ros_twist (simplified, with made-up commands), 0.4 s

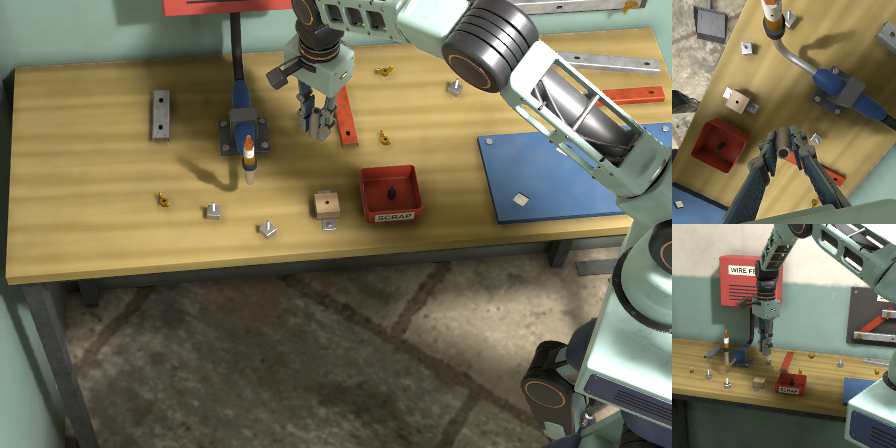R 626 -161 900, 0 0 -100, 97 -23 0, 21. Camera 192 936 2342, 19 -53 -83, -92 -39 4

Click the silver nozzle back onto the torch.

twist: {linear: {x: 0.020, y: 0.036, z: 0.226}, angular: {x: 0.00, y: 0.00, z: 0.00}}
gripper: {position: 0.000}
